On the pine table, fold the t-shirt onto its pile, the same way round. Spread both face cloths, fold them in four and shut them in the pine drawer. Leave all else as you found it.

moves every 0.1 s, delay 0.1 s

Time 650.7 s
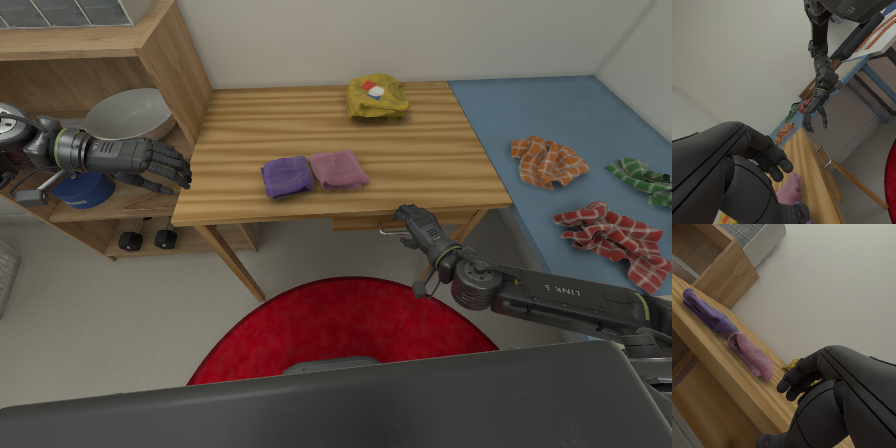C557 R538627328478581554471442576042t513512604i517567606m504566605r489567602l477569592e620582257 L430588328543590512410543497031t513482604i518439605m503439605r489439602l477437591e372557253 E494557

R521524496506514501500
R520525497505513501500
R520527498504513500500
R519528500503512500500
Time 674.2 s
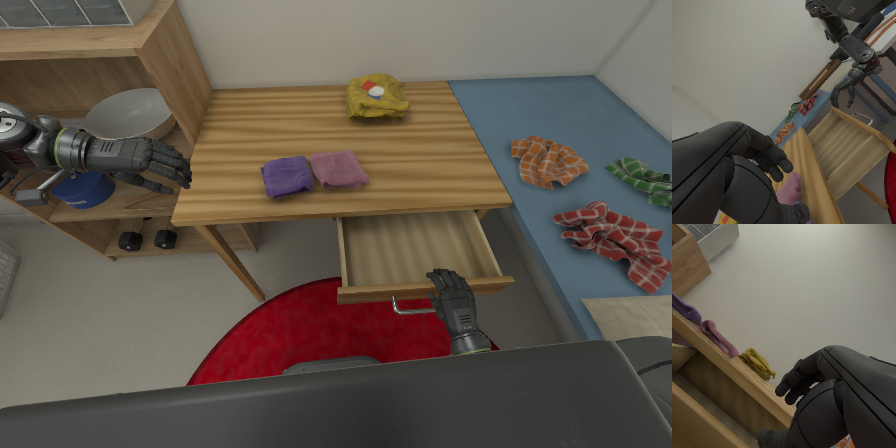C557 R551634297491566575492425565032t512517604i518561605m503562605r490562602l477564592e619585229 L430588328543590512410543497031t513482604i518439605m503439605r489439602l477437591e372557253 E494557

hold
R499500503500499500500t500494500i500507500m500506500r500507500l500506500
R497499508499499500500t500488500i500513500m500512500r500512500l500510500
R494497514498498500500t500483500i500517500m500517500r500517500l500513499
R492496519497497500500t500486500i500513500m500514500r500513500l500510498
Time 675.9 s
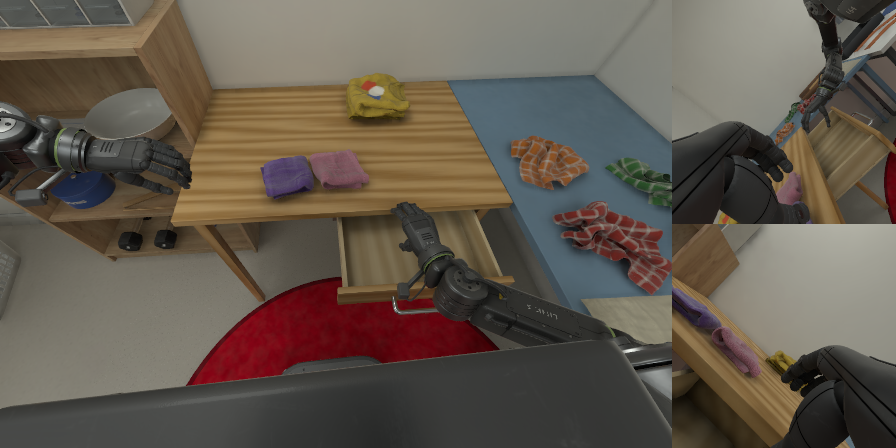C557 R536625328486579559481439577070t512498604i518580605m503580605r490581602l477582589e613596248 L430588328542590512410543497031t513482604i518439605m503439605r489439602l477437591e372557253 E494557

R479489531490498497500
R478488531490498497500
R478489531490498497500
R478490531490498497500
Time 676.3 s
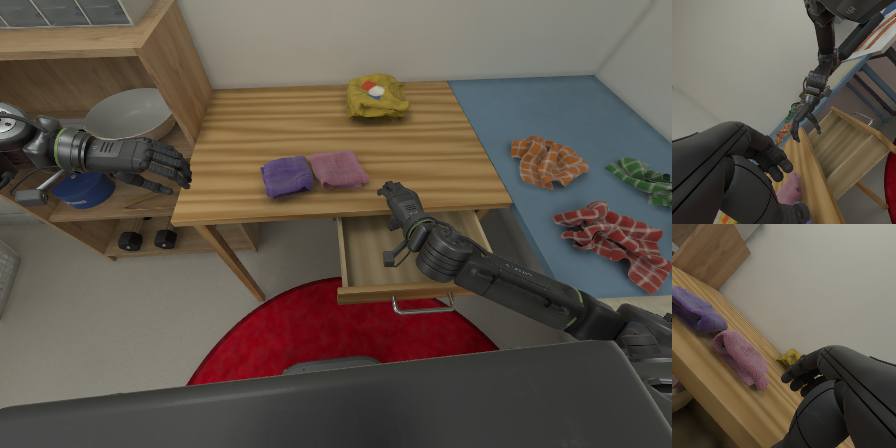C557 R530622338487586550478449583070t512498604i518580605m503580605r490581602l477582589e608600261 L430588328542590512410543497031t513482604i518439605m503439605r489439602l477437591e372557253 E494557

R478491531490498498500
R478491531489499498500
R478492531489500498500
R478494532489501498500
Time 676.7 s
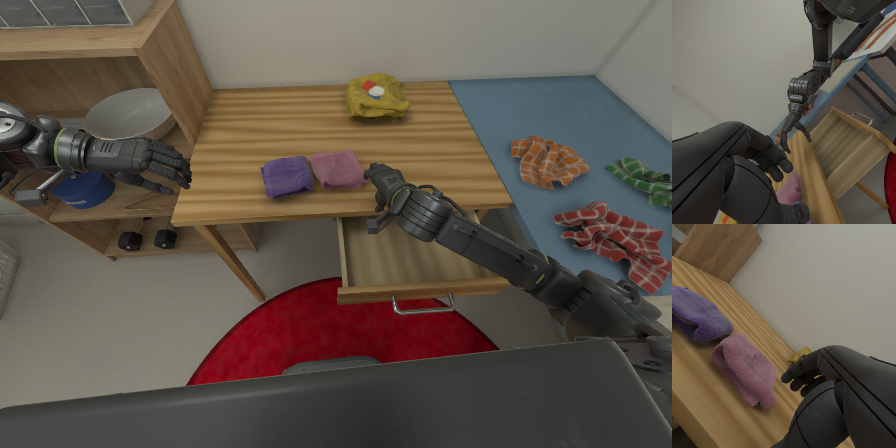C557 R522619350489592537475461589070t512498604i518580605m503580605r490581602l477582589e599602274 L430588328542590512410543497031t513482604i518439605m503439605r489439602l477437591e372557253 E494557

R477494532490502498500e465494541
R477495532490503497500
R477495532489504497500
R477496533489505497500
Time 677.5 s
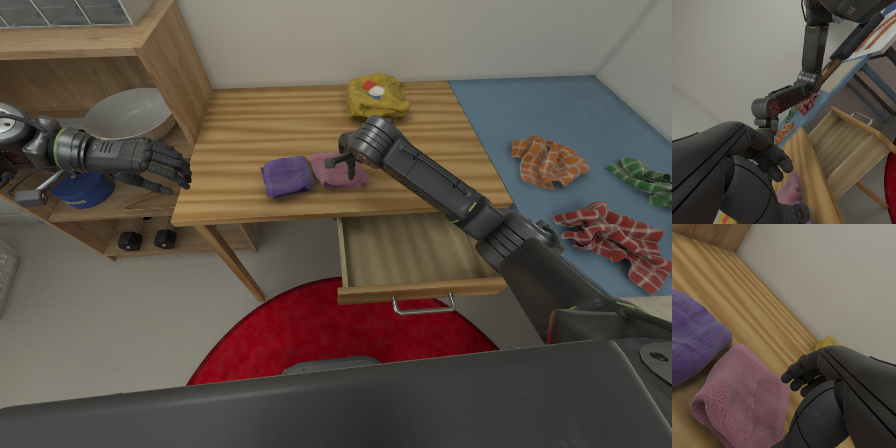C557 R507616371497599513481487597070t512498604i518580605m503580605r490581602l477582589e575597299 L430588327543590512410543497031t513482604i518439605m503439605r489439602l477437591e372557253 E494557

R487507528491503498500e474472525
R490510524493502499500e476479518
R493512518495502499500
R496511513497501500500
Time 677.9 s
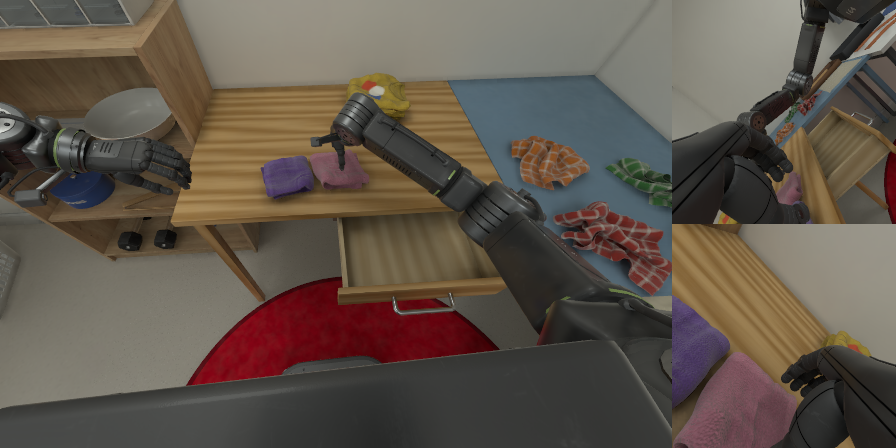C557 R503618379500600503483497599070t512498604i518580605m503580605r490581602l477582589e566588307 L430588327543590512410543497031t513482604i518439605m503439605r489439602l477437591e372557253 E494557

R498507507498501500500
R499504503
hold
hold
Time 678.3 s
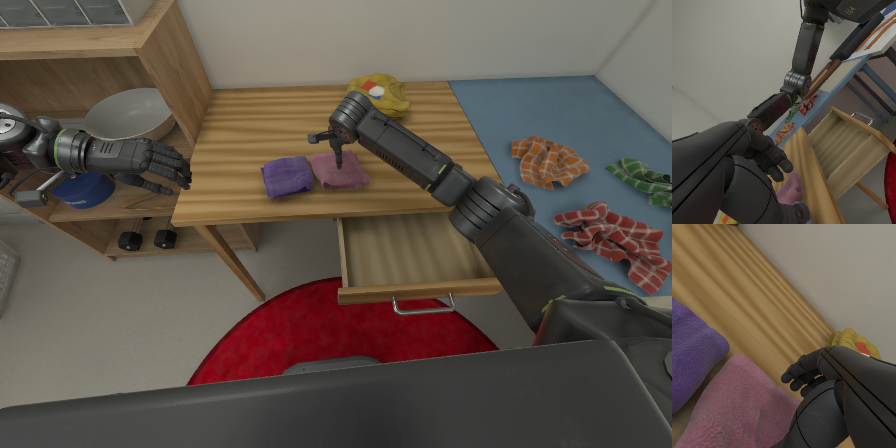C557 R502621383500600500484500599070t512498604i518580605m503580605r490581602l477582589e562587309 L430588327543590512410543497031t513482604i518439605m503439605r489439602l477437591e372557253 E494557

hold
hold
hold
R502500499
hold
hold
R502501499
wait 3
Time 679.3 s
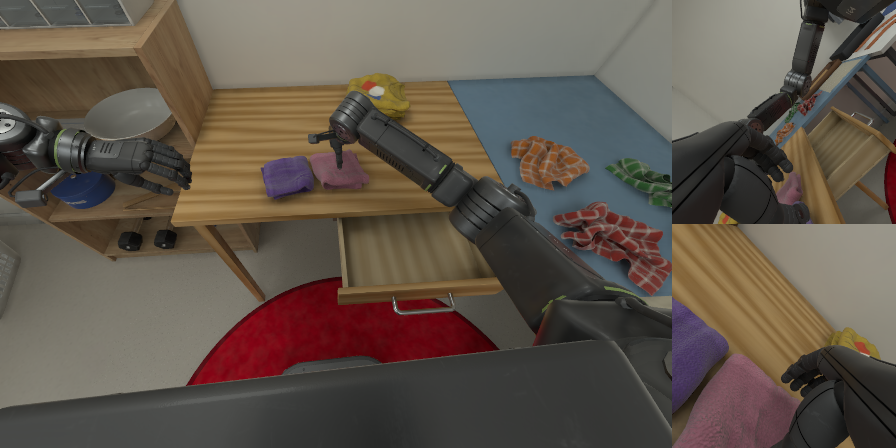C557 R502621383500600500484500599070t512498604i518580605m503580605r490581602l477582589e562587309 L430588327543590512410543497031t513482604i518439605m503439605r489439602l477437591e372557253 E494557

R501502499
R501504499500499500500
R501507499
R502510499
R502514499500498500500
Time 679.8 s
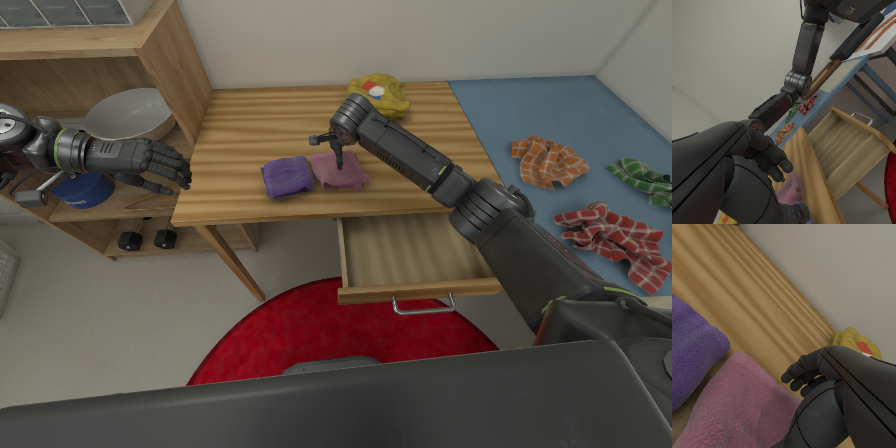C557 R502622383500600500484500599070t512498604i518580605m503580605r490581602l477582589e562587309 L430588327543590512410543497031t513482604i518439605m503439605r489439602l477437591e372557253 E494557

R502516499
R502518500500498500500
R502518500500498500500
R502516499500498500500
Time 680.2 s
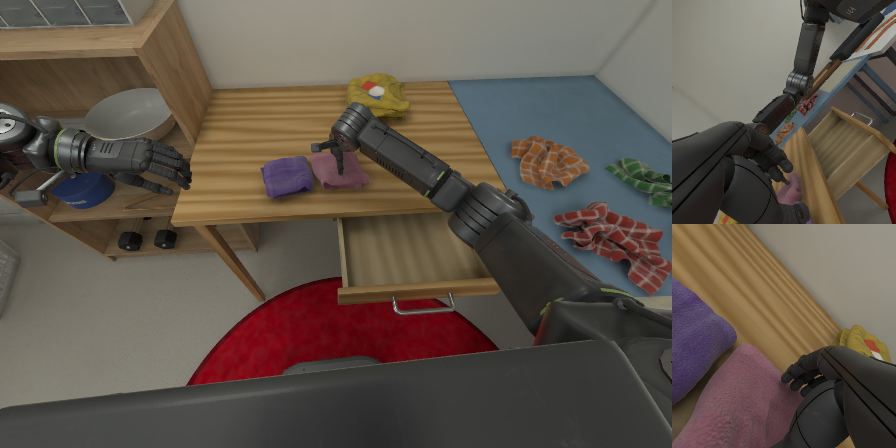C557 R502627383500600500482500598070t512498604i518580605m503580605r490581602l477582589e562589308 L430588327543590512410543497031t513482604i518439605m503439605r489439602l477437591e372557253 E494557

R502514499500498500500
R502511499
R501508499501499500500
R501505499
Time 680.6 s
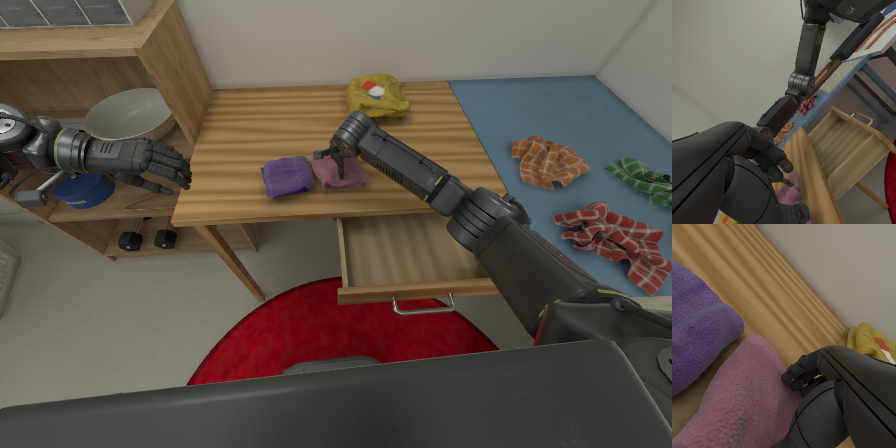C557 R503631383500600500480500598070t512498604i518580605m503581605r490581602l477582589e562591307 L430588327543590512410543497031t513482604i518439605m503439605r489439602l477437591e372557253 E494557

hold
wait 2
R501502500t500500501
R501503499
R501503499
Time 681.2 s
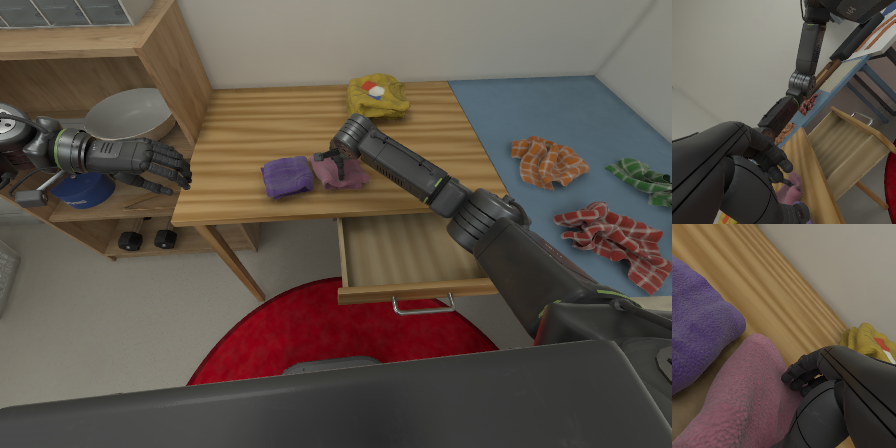C557 R503632383500600500479500598070t512498604i518580605m503581605r490581602l477582589e562591307 L430588327543590512410543497031t513482604i518439605m503439605r489439602l477437591e372557253 E494557

R501503499t500501500
R501503499i500500501
hold
R501504499
hold
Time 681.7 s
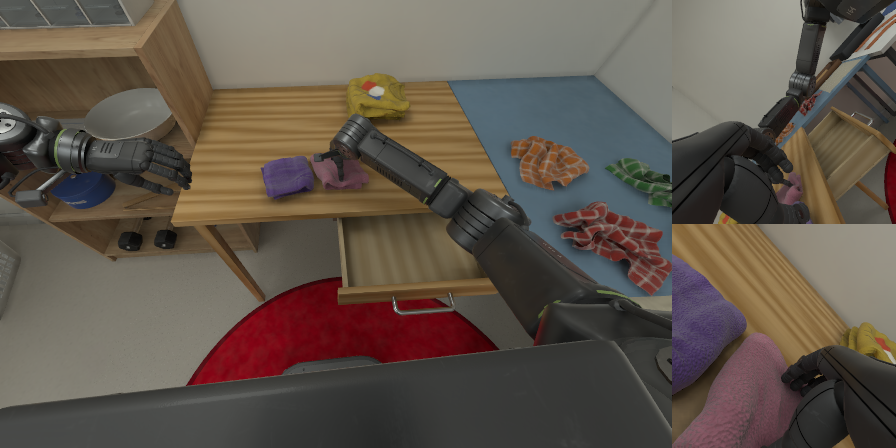C557 R503633383500600500479500598070t513498605i517581606m503581605r490581602l477582589e562591307 L430588327543590512410543497031t513482604i518439605m503439605r489439602l477437591e372557253 E494557

Rt500503500m500499500r500496500l500496502
Rt500509501i500497500m500497500r500495500
Rt501515501i500494501m500496500
Rt501512501i500495500m500496500r500497500l500498501
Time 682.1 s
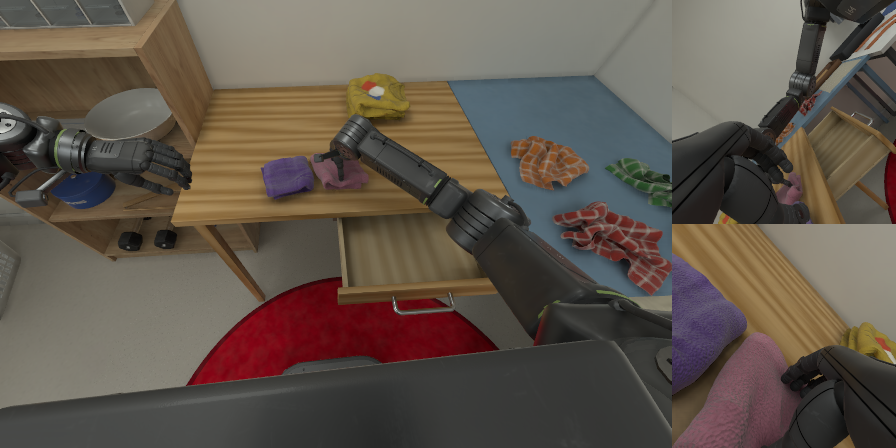C557 R503633383500600501479499598066t512501605i517580606m503580605r490578602l477578591e562591307 L430588327543590512410543497031t513482604i518439605m503439605r489439602l477437591e372557253 E494557

Rt500506500i500497500r500497500l500498501
Rt500501499r500497500l500498501
Rt500499499r500497500l500497501
Rm500498501r500496500
Rt500502500i500497500m500496500r500496500l500497500
R501504499t500513500i500492500m500494500r500496500l500497500
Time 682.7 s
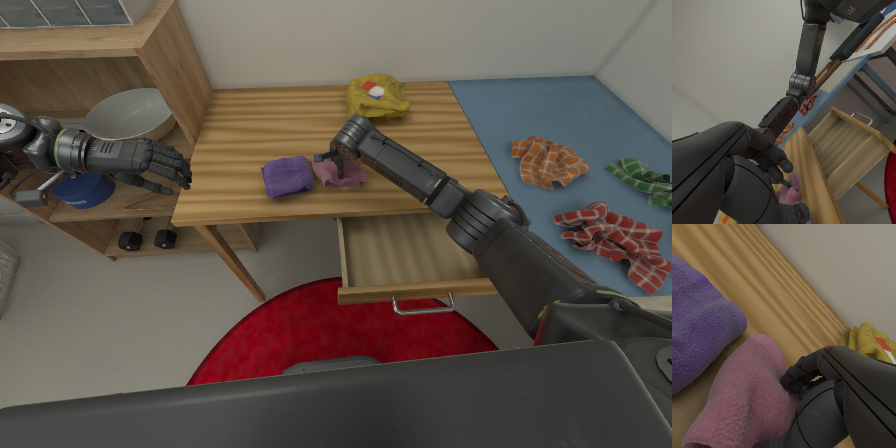C557 R503633383500600501479500598058t513506605i517577606m503577605r490574602l477575592e562591307 L430588327543590512410543497031t513482604i518439605m503439605r489439602l477437591e372557253 E494557

Rt501524497i500486499m500491499
Rt502530494i500483498m500490499r500497500l500498500
Rt502527492i500483497m500488498r500493500l500494500
Rt502521493i500483497m500486499r500489500l500490500
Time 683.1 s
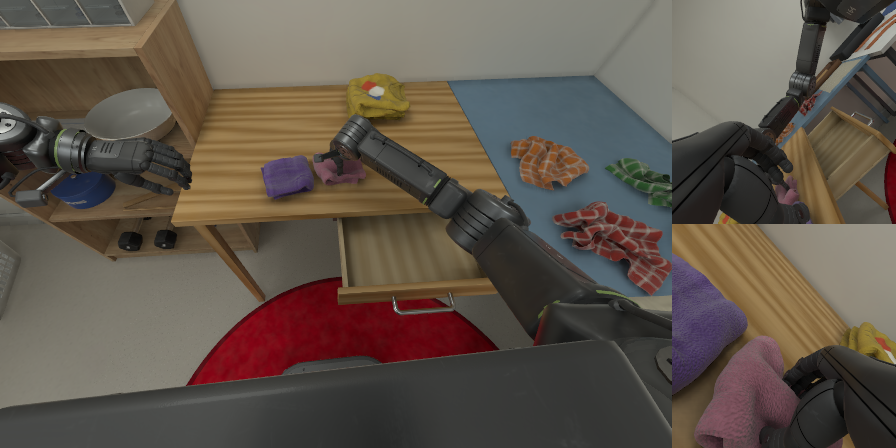C557 R503633383500600501479499598038t513519604i517568606m503570605r490571602l477572592e562592307 L430588327543590512410543497031t513482604i518439605m503439605r489439602l477437591e372557253 E494557

Ri500485497m500487499r500489500l500489500
R501504499t501514495i500485497m500489499r500491500l500492500
Rt501516493i499485496m500490498r500493500l500494500
Ri499485496m500490498r500494500l500496500
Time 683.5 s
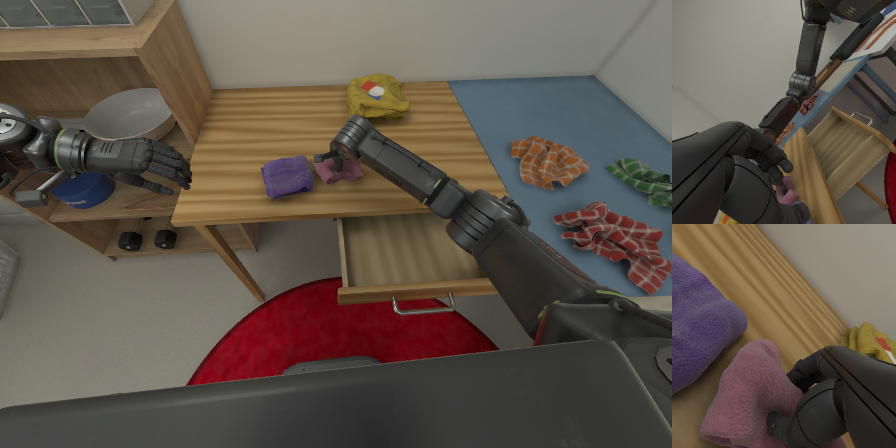C557 R503633383500600501479499598016t514531601i518560605m503560605r490560602l477560592e562592307 L430588327543590512410543497031t513482604i518439605m503439605r489439602l477437591e372557253 E494557

Rt502517493i500485496l500497500
Ri500484496m501490498r500495499l500497500
Rt502518492
Ri499484496m501490497r500495499l500498500
Rt501519492m500490497l500498500
Ri500483495
Rt502520491m500490497r500495499
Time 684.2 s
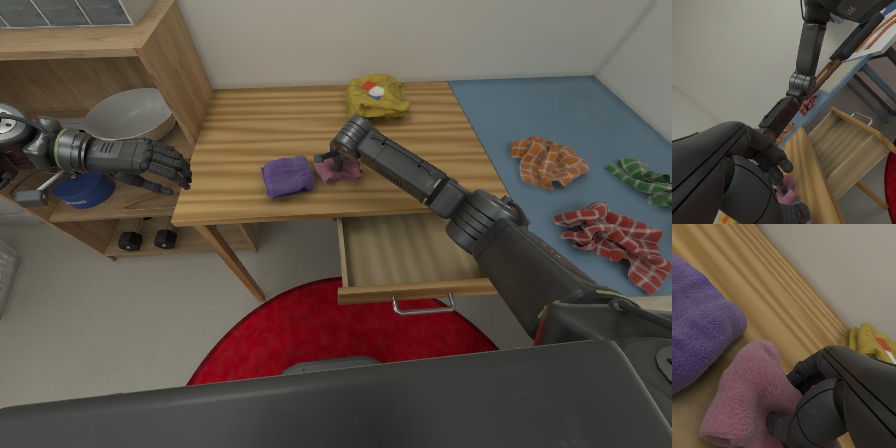C557 R503633383500600501479499598014t514531602i517559605m504557605r490556603l477554592e562592307 L430588327543590512410543497031t513482604i518439605m503439605r489439602l477437591e372557253 E494557

Ri500483495l500499500
Rm501490497
Rr501494498
Rt502521491m501490497l500499500
Ri500483495
R501504498m500490497r500495498
Rm500489497
Ri499482494l500499500
Rt501522490
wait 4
R501503499499500500500
R501501499
R501499499
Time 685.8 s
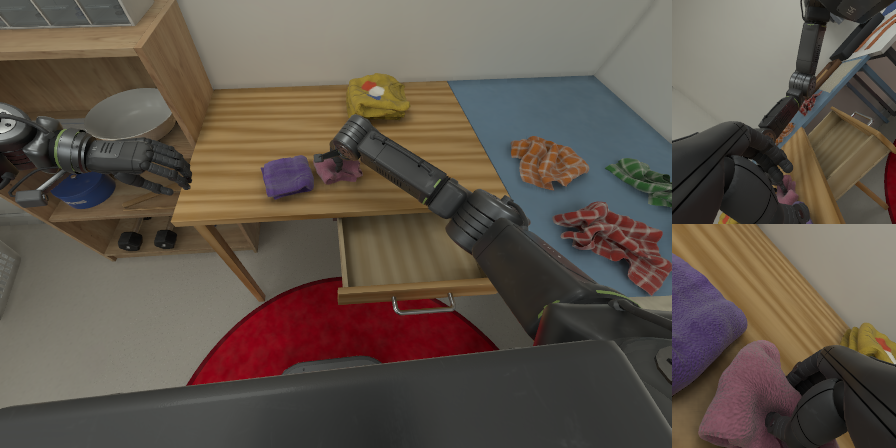C557 R502633383500600501479499598013t514531602i517558605m503556606r489554602l477551592e562591307 L430588327543590512410543497031t513482604i518439605m503439605r489439602l477437591e372557253 E494557

R501496498
R501493498
R501490499m501489496l500499500
R501490499
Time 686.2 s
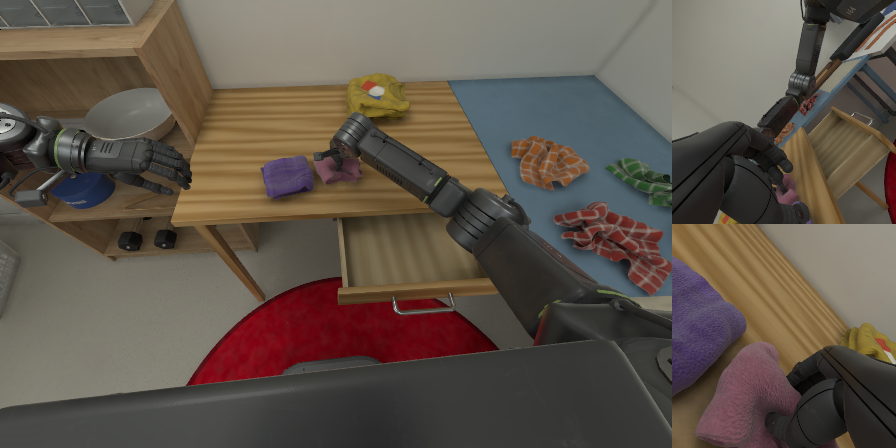C557 R503632383500600500479500598013t514530602i517557605m503556606r489553602l477551592e562591307 L430588327543590512410543497031t513482604i518439605m503439605r489439602l477437591e372557253 E494557

R501490500
R501493500
R501495500
R501497499
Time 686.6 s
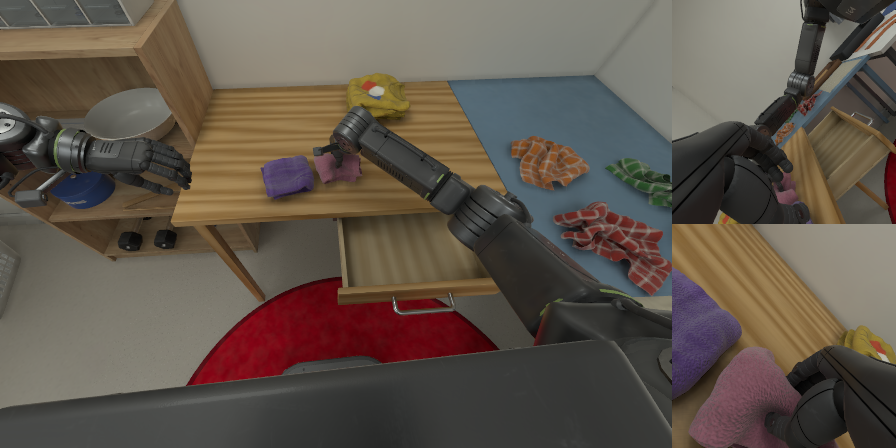C557 R503628383500600500479500598013t515530603i517557605m504555606r489553602l477551592e562590307 L430588327543590512410543497031t513482604i518439605m503439605r489439602l477437591e372557253 E494557

hold
hold
hold
R501498499
R502496499
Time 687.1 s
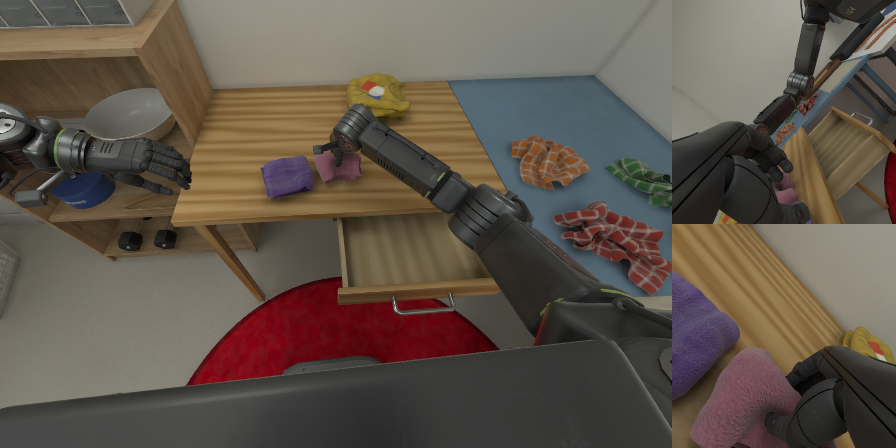C557 R503627383500600500479500598013t515530603i517557605m504555606r489553602l477551592e562590307 L430588327543590512410543497031t513482604i518439605m503439605r489439602l477437591e372557253 E494557

R502492499
R502490498
R503487498
R504486497
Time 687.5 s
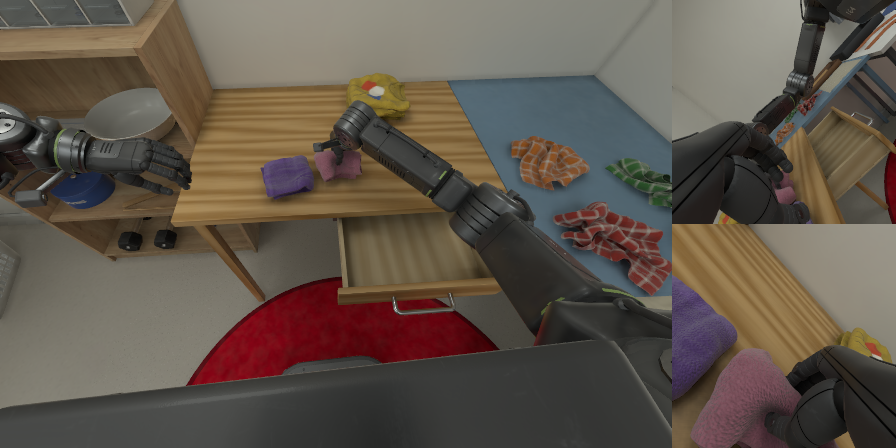C557 R503625383500600500479500598013t515530603i517557605m504555606r489553602l477551592e563589308 L430588327543590512410543497031t513482604i518439605m503439605r489439602l477437591e372557253 E494557

R505486497
R505487496500501501500
R507490495
R509491493
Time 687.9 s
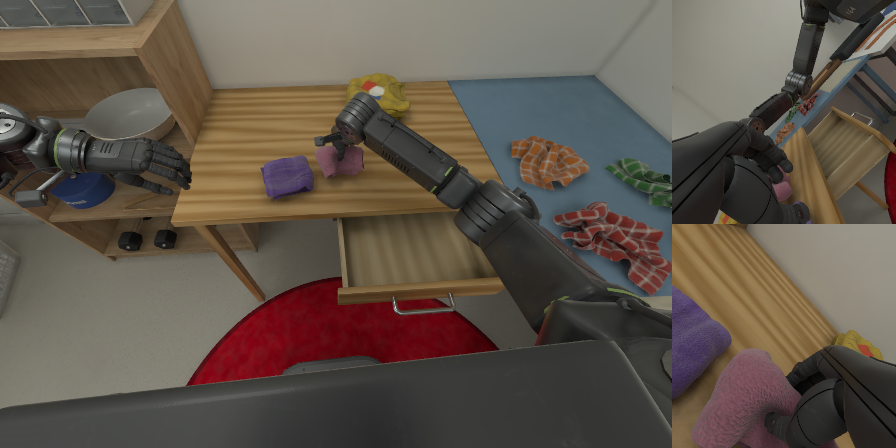C557 R504621382500600500479500598013t515530603i518557605m504555606r489553602l477551592e565588308 L430588327543590512410543497031t513482604i518439605m503439605r489439602l477437591e372557253 E494557

R511493491e514496500
R512494488500501500500e517494500
R514495487e520491500
R514496486500501500500e522489499
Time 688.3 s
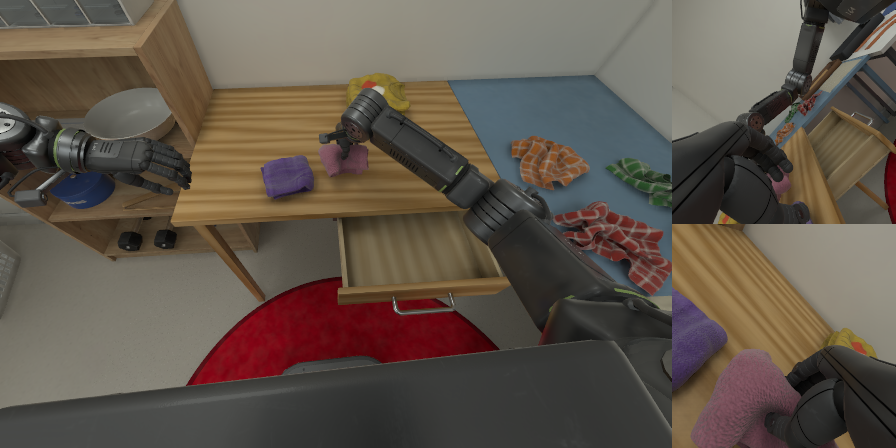C557 R507618379500600500480500598013t515530603i518557605m504555606r489553602l477551592e569587308 L430588327543590512410543497031t513482604i518439605m503439605r489439602l477437591e372557253 E494557

R514498487500501500500e521489499
R514499487e520490498
R514500488500501500500e518491498
R514501488500501500500e517492497
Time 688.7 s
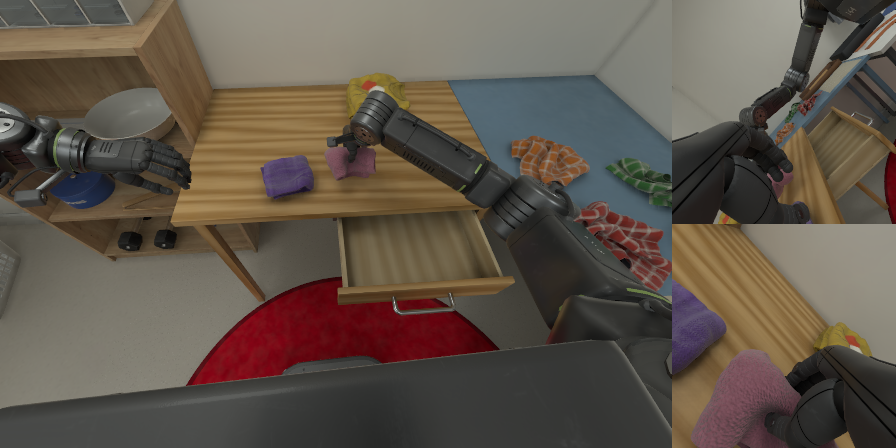C557 R510617376500600500481500598013t514530603i518557605m504555606r489553602l477551592e576584307 L430588327543590512410543497031t513482604i518439605m503439605r489439602l477437591e372557253 E494557

R513501489e516492497
R513501489500501500500e516492497
R514500489e516491497
R514500489500501500500e516491496
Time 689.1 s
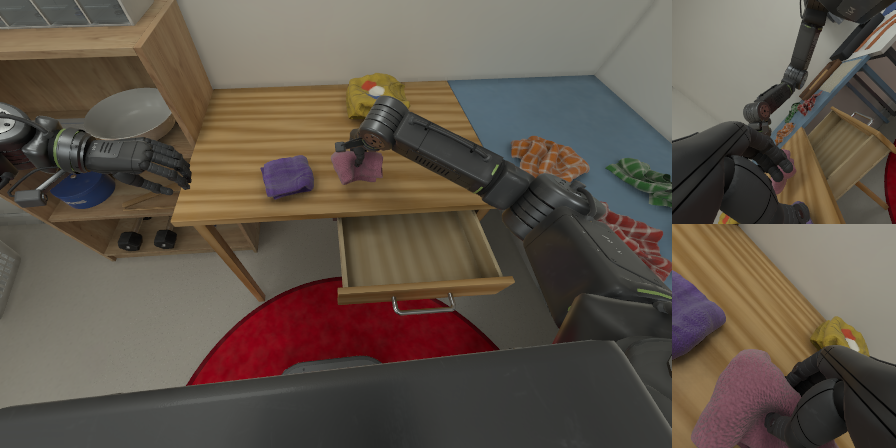C557 R514617372500600500482500598013t514530603i518557605m504555606r489553602l477551592e582582305 L430588327543590512410543497031t513482604i518439605m503439605r489439602l477437591e372557253 E494557

R514500489e516490496
R514501489500501500500e516490496
R514501489e515490496
R514501489500501500500e515491495
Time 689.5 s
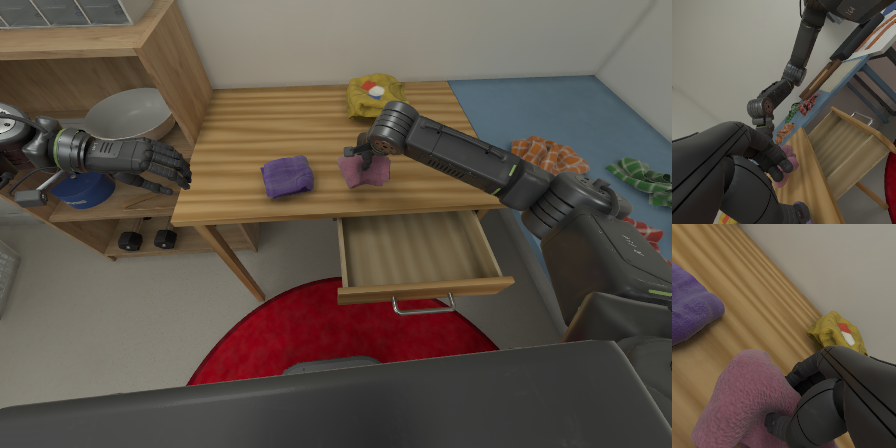C557 R519617368500600500483500599013t514530603i518557605m504555606r489553602l477551592e587579304 L430588327543590512410543497031t513482604i518439605m503439605r489439602l477437591e372557253 E494557

R513500490e513490496
R511501491e512491496
R509500493500501500500e509493497
R507501494e506495498
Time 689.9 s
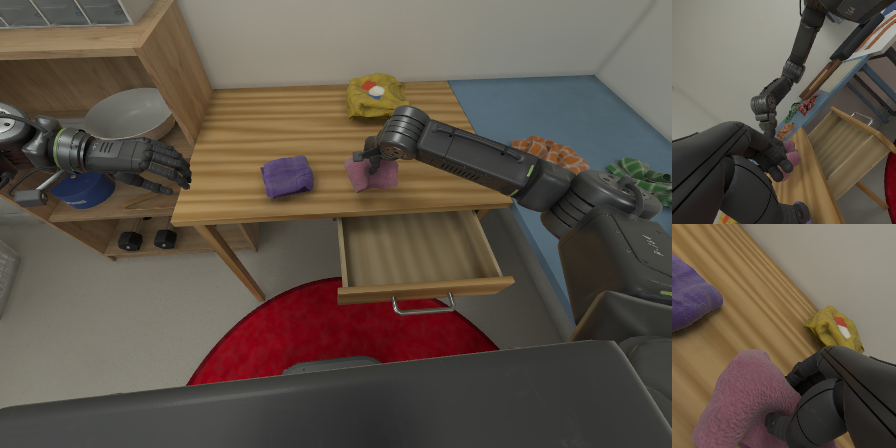C557 R523617365500600500484500599013t514530603i518557605m504555606r489553602l477551592e592576302 L430588327543590512410543497031t513482604i518439605m503439605r489439602l477437591e372557253 E494557

hold
hold
hold
R501500499
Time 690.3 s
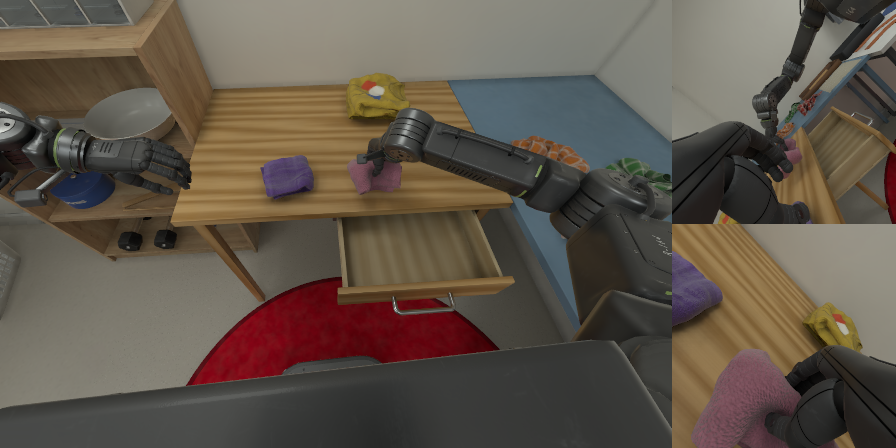C557 R525617364500600500484500599013t514530603i518557605m504555606r489553602l477551592e594575301 L430588327543590512410543497031t513482604i518439605m503439605r489439602l477437591e372557253 E494557

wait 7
R503501497
R505501495
R509501492
R512500490
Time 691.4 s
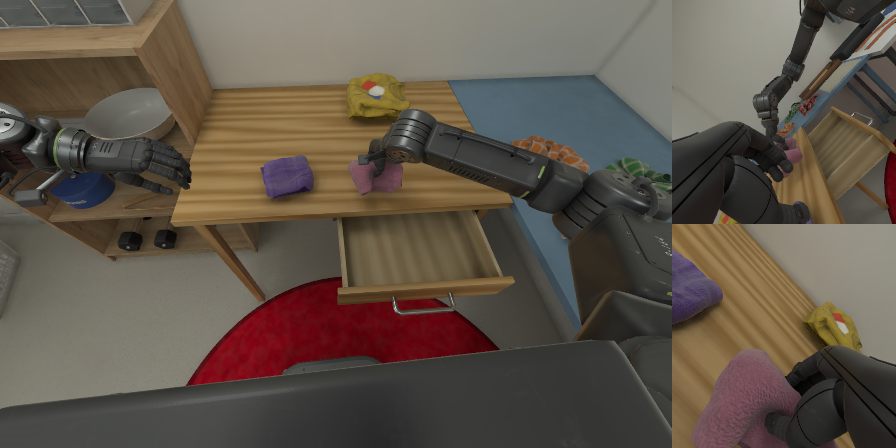C557 R526617363500600500484500599013t514530603i518557605m504555606r489553602l477551592e595575301 L430588327543590512410543497031t513482604i518439605m503439605r489439602l477437591e372557253 E494557

R515500487501501501500
R518501485
R519501483502501500500
R520501483
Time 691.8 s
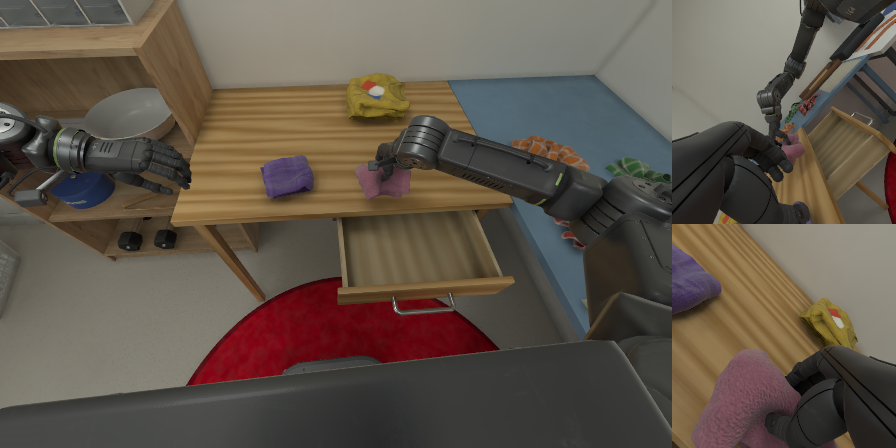C557 R530617359499600501485499599013t514530603i518557605m504555606r489553602l477551592e599575297 L430588327543590512410543497031t513482604i518439605m503439605r489439602l477437591e372557253 E494557

R521502483
R521502483501500500500
R521502483
R521502484
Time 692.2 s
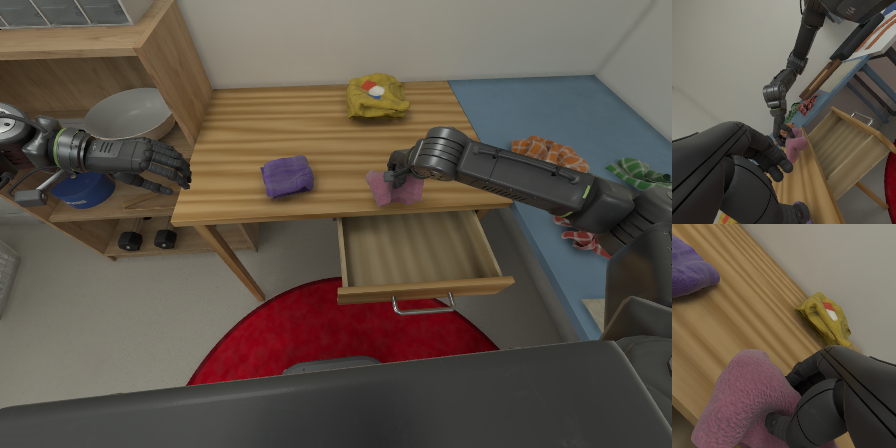C557 R537617354500600502485498599013t514530603i518557605m504555606r489553602l477551592e606574292 L430588327543590512410543497031t513482604i518439605m503439605r489439602l477437591e372557253 E494557

R521502484501501500500
R520502484
R520502484
R521503484
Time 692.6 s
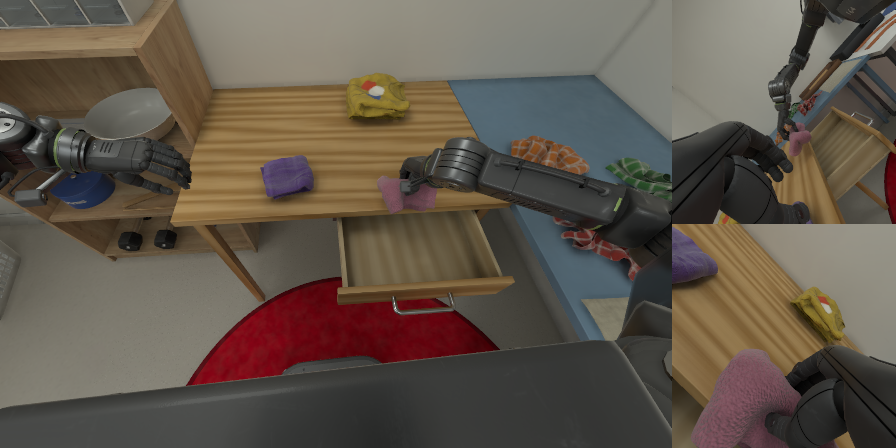C557 R543617349500600503486497599013t514530603i518557605m504555606r489553602l477551592e611572285 L430588327543590512410543497031t513482604i518439605m503439605r489439602l477437591e372557253 E494557

R522503484t502523490
R522503484500501500500
R522503484
R523504484i499482494
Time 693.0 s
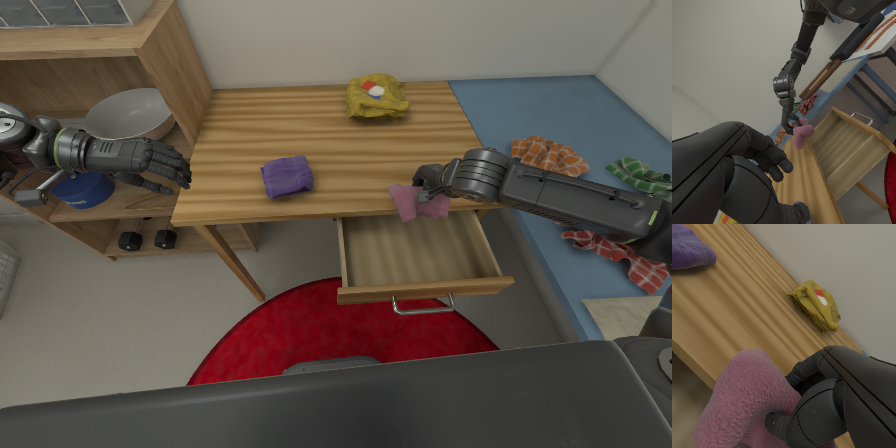C557 R550618344500600503487497599013t514530603i518557605m504555606r489553602l477551592e617569278 L430588327543590512410543497031t513482604i518439605m503439605r489439602l477437591e372557253 E494557

R523505484500501500500t502523489
R523506484
R523506485l500499500
R522507485500501500500
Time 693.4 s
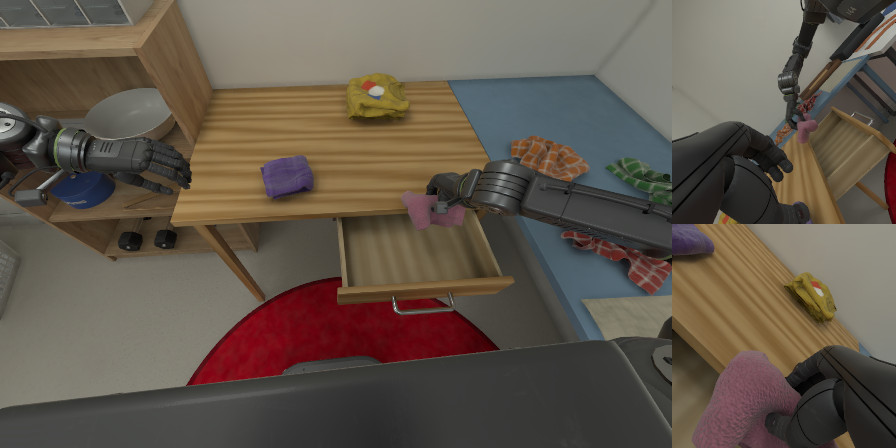C557 R556619339499600503487497599013t514530603i517556606m504555606r489553602l477551592e621565271 L430588328543590512410543497031t513482604i518439605m503439605r489439602l477437591e372557253 E494557

R521508486
R519509488500501500500m500489496
R517510490
R516512491500501500500
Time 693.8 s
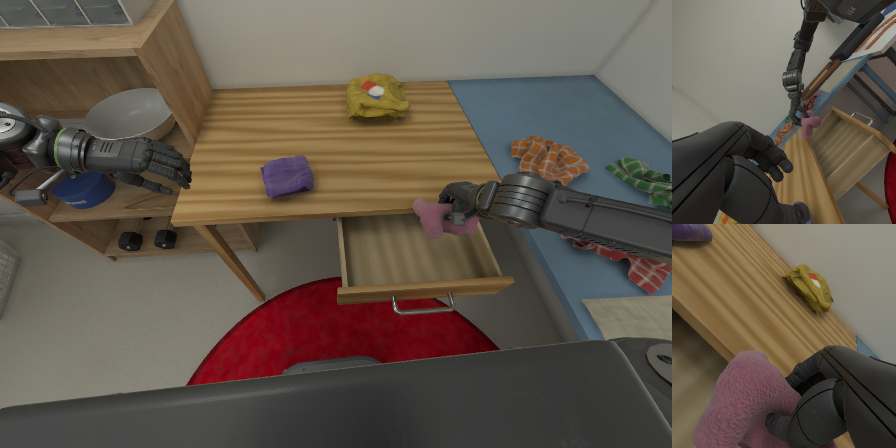C557 R564622334499600503488497599013t514530603i517556606m504555606r489553602l477550592e624561264 L430588328543590512410543497031t513482604i518439605m503439605r489439602l477437591e372557253 E494557

R515515492499501500500t502524489
R514519493
R513523494498501500500
R511526494i500482494
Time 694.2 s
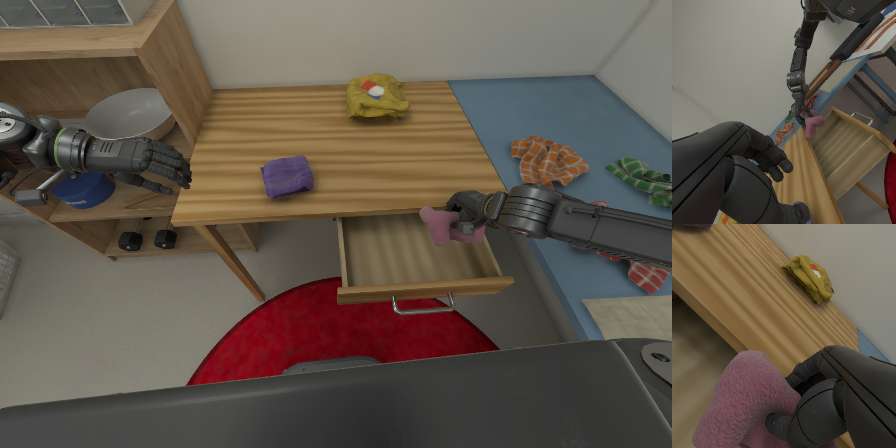C557 R569627332499600502489498599013t514530603i517556606m503555606r489553602l477550592e625559261 L430588328543590512410543497031t513482604i518439605m503439605r489439602l477437591e372557253 E494557

R509526495
R506526496499501499500
R504525497m500488496
R502526497
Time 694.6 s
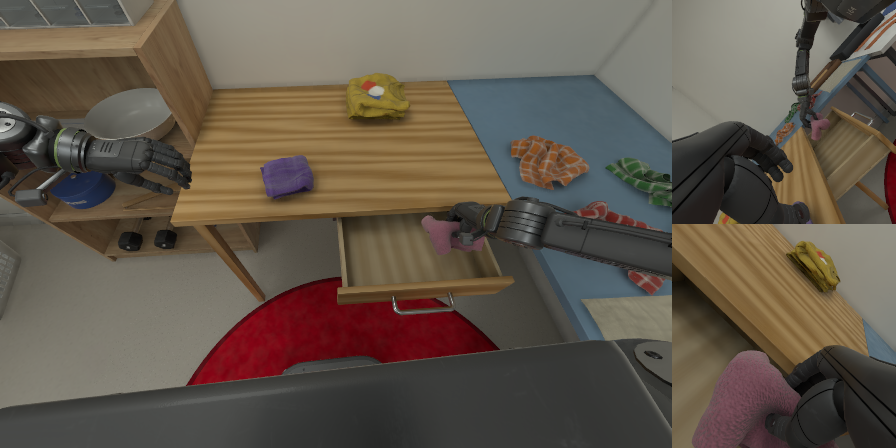C557 R571634331499600500489500599013t514530603i517556606m503555606r489553602l477550592e625561260 L430588328542590512410543497031t513482604i518439605m503439605r489439602l477437591e372557253 E494557

R502526498500500500500l500499500
R501526498t503525488i500482494
R501523499
R500520498
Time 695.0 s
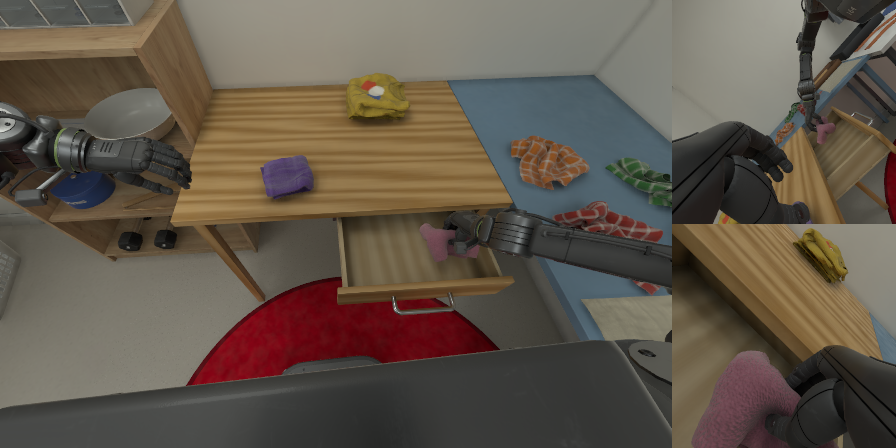C557 R572644330500600500489500599013t513530603i517556606m503554606r489553602l477549592e624564262 L430588328542590512410543497031t513482604i518439605m503439605r489439602l477437591e372557253 E494557

R500516499m501488495
R500512499t503526488l500499499
R500508499
hold
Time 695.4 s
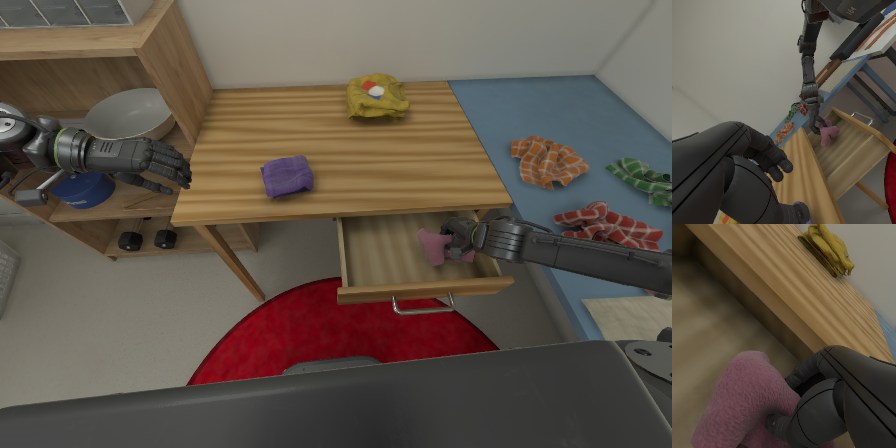C557 R572649330500600499489500599013t513530603i517555606m503554606r489553602l477549592e623567263 L430588328542590512410543497031t513482604i518439605m503439605r489439602l477437591e372557253 E494557

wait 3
R500501499
R500502499
R500504499
R500505500
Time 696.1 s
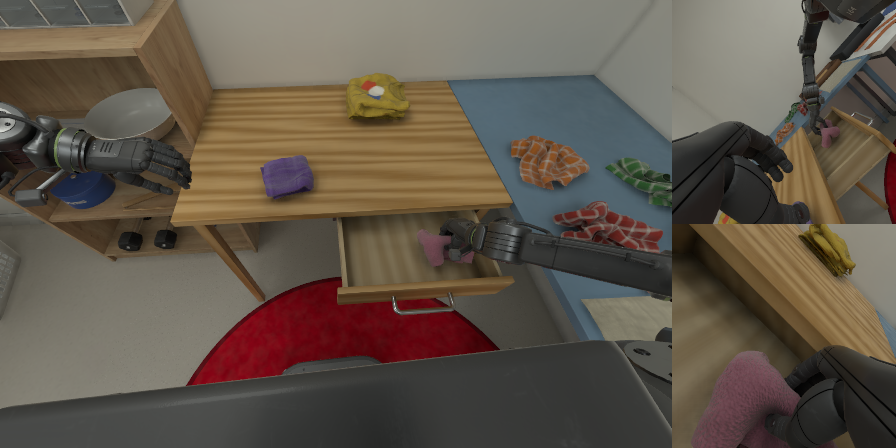C557 R572649330500600500489500599013t513530603i517555606m503554606r489553602l477549591e623568263 L430588328542590512410543497031t513482604i518439605m503439605r489439602l477437591e372557253 E494557

R500507500
R501508499
R500508499
R500508499501500500500
